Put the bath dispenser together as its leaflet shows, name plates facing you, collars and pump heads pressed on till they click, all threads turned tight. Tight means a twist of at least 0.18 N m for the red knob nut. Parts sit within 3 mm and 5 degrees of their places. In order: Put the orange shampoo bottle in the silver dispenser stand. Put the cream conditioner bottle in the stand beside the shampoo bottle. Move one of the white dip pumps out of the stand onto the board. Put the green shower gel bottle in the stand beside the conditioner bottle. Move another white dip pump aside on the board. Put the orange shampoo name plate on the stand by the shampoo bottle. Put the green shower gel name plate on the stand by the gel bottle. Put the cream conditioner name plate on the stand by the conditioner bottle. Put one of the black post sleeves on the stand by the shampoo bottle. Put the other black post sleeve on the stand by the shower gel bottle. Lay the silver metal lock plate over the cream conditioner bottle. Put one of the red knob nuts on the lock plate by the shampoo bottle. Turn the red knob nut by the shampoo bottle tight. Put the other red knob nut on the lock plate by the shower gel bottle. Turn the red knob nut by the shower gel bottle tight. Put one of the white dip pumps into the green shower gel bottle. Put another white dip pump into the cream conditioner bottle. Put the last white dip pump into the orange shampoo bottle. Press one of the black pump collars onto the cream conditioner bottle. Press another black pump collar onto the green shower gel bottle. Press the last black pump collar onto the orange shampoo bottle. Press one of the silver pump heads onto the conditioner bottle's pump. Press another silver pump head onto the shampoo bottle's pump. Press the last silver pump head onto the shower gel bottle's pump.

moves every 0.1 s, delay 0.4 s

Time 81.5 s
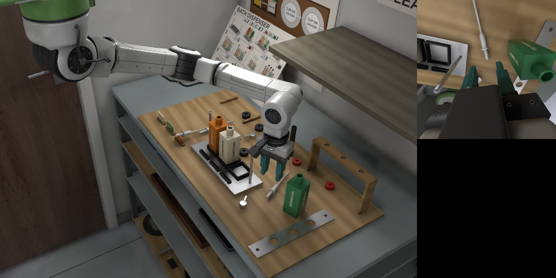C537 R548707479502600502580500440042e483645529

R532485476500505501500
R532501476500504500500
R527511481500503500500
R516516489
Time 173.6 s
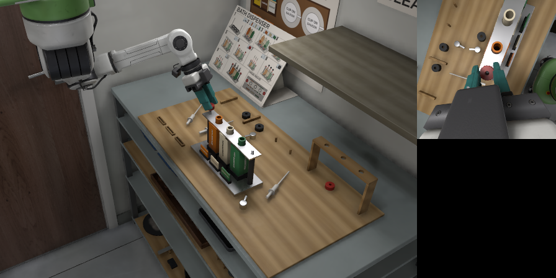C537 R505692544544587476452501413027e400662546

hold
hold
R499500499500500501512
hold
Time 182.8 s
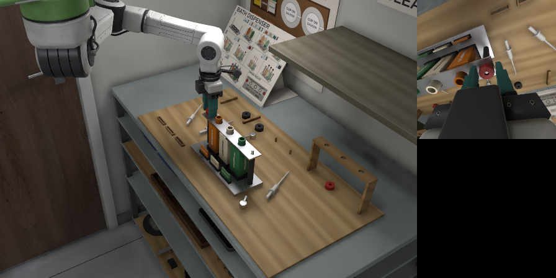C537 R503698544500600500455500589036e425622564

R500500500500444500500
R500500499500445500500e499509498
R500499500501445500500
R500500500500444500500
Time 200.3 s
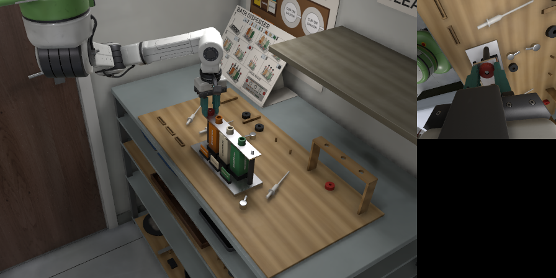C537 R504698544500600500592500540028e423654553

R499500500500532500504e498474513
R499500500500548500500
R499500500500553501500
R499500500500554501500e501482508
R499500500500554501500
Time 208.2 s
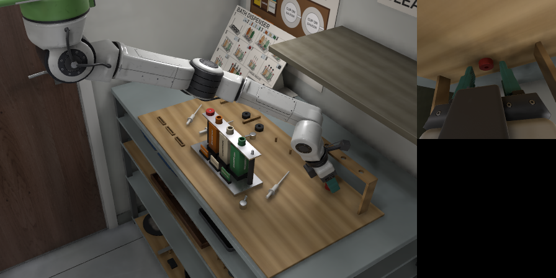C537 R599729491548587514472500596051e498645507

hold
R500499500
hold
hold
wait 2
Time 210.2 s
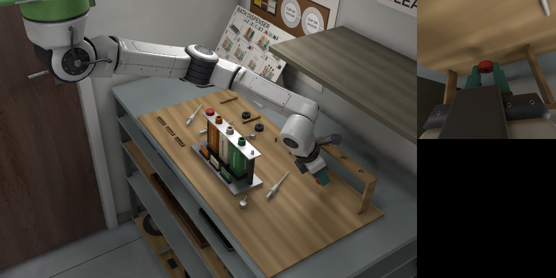C537 R587719487548586516469500595027e494639519

R454467507500494501500e480481526
R455466507500494501500
R455468506500493501500
R457474505500494501500
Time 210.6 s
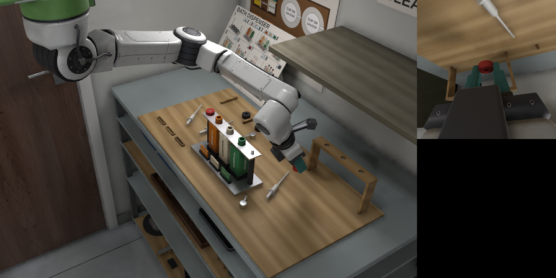C537 R568706488547586520460500592027e485632534

R461481505500495500500
R472496504500497500500
R484507502
R494508501
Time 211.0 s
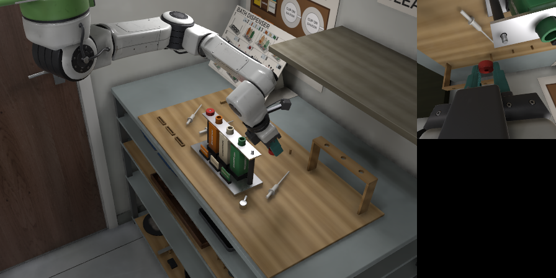C537 R549692491544587523453500588027e477624544

R498503500
hold
hold
hold
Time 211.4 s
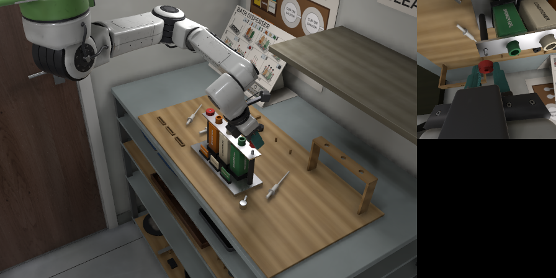C537 R537690492543587525449500586027e471623548

R500504500
R500509500
R500510500
R500508500
R500507500
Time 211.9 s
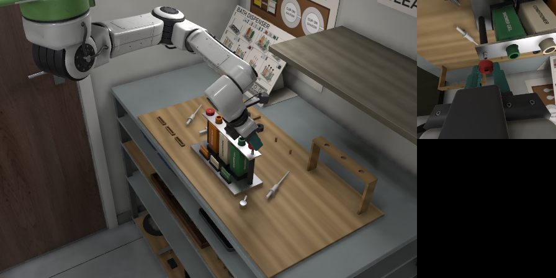C537 R536690492543587526448500586027e471624548

R499507500
R499504500
hold
hold
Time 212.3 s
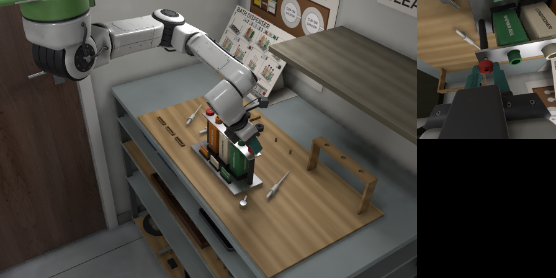C537 R536694493543587526448500586027e471626548

R500500499500499500512
hold
R500500499500500500500
hold
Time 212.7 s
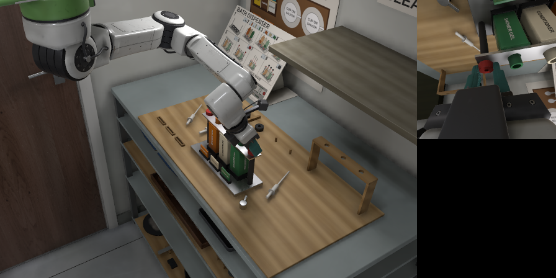C537 R536696493543587526449500586027e470627548

R500500500
hold
R500500501498498503500
R499501500495494507500
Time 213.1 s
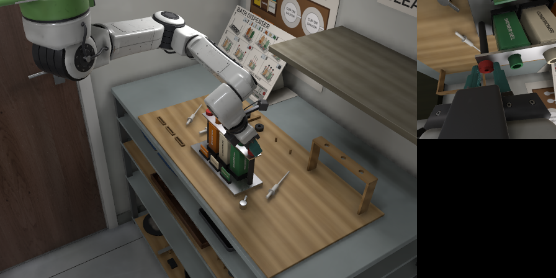C537 R536696493543587526448500585033e471627548

R498502500493491510500
R498501499492491512500
R499501500491491512500
R499501500491490511500
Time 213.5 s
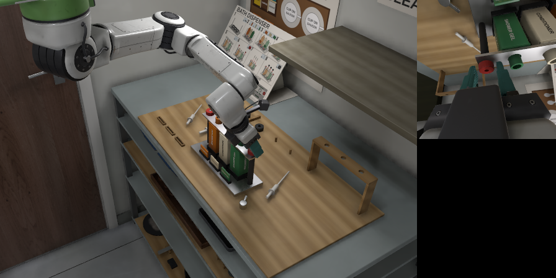C537 R536696493540588525446500584039e471627548

R498501499490490510500
R499501498490491510500
R499501499490491510500
R499501498490491510500
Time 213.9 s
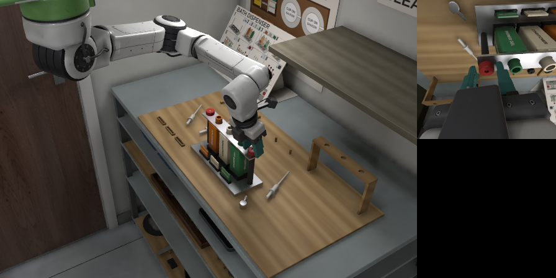C537 R535697493521596518435500576039e472629546

R499500499492493507500
R500500499496496503500
hold
hold
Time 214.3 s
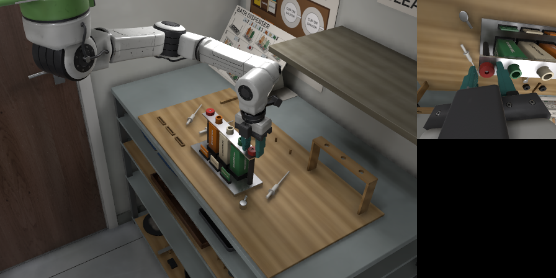C537 R535698492505600506425500566039e472633545

R500499500500500500500
R500499500500497500496
R500500500500479500500e499502500
R499500500500460500500
R500500500500450500500
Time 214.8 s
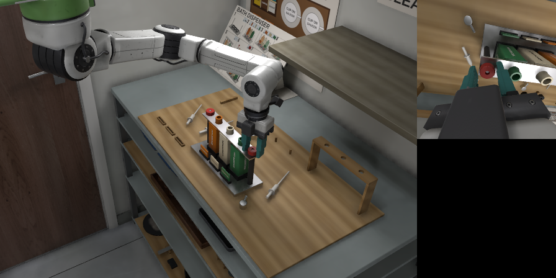C537 R535698492500600500422500562039e471635545

R500500500500449500500
R500500500500449500500e498511497
R500499500500448500500
R500499500500448500500
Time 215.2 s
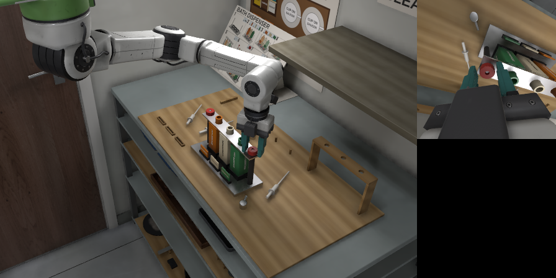C537 R535698492500600500407500537039e471637544

R499500500500448500500
R500500500500448500500e497512495
R500500500500448500500
R500500500501449500500
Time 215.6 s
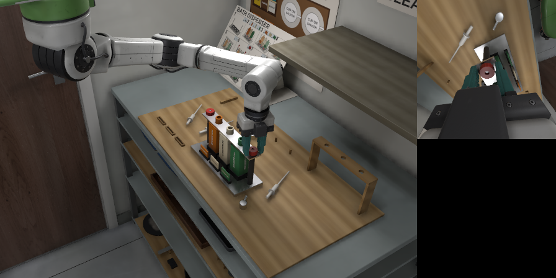C537 R535698492500600500407500464035e470642543

R499500499501449500500e499507497
R500499499500448500500e500501500
R500499500500448499500e500497502
R500500500500448500500e500499501
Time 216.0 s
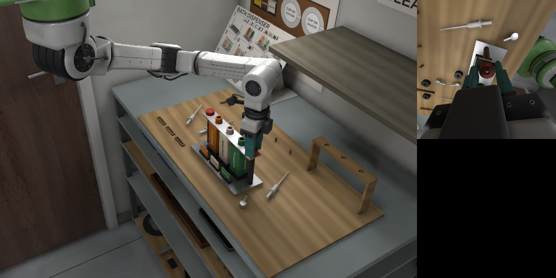C537 R535698492500600500457500410035e469648541

R500500500500448500500e499502499
R500500500500448500500e499501500
R500499500500449499500e500500500
R500499500500449500500e500498502
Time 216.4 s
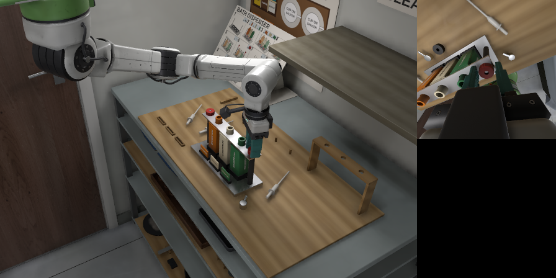C537 R535698492500600500530500405035e468650540

R500500500500452500500e500502499
R500500500500469500500
R499500499500488500500
hold
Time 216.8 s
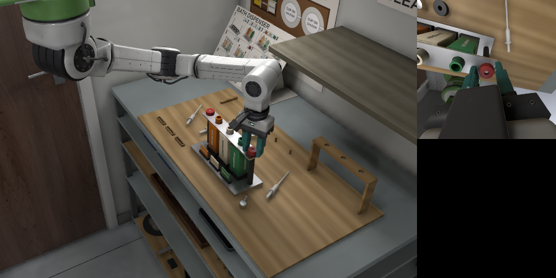C537 R535698492500600500587500451035e468650540

R500500500500500500485
R500500500
hold
hold
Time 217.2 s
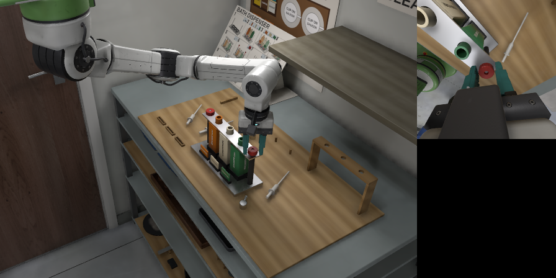C537 R535698492500600500600500496035e468651539

hold
hold
R500499500500504500500
R500499500500523500500
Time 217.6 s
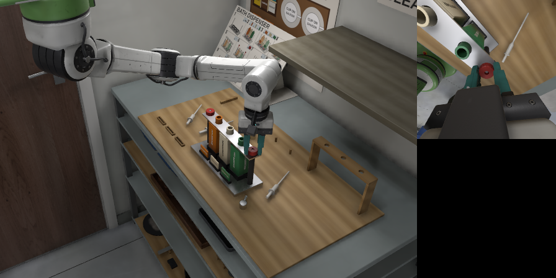C537 R535698492500600500600500496028e468651539

R500499500500544500500e502485507
R500499500500555500500
R500499500500557500500
R500499500500557500500e504482507
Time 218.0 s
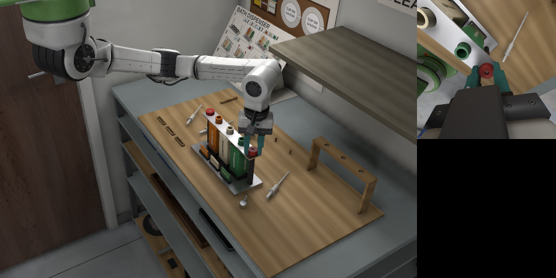C537 R535698492500600500599500490028e468651539

R500499500500557500500
R500499500500557500500
R500499500500557500500e504486503
R500499500500557500500
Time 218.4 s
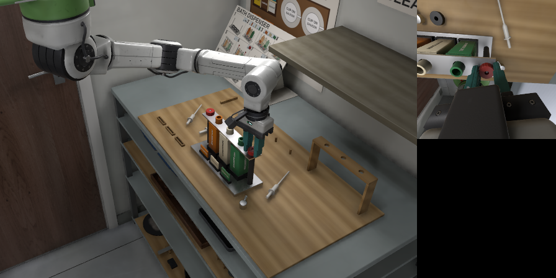C537 R535698492500600500563500423028e469645542

R500499500500557500500
R500500500500557501500e505486502
R500500500501557501500
R500500500501557500500
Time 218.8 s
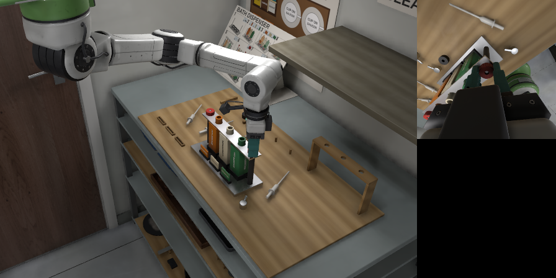C537 R535698492500600500486500401028e470638544

R500500500500557500500e502489502
R500500500500557500500
R500500500500557500500
R500500500500558500500e503489501
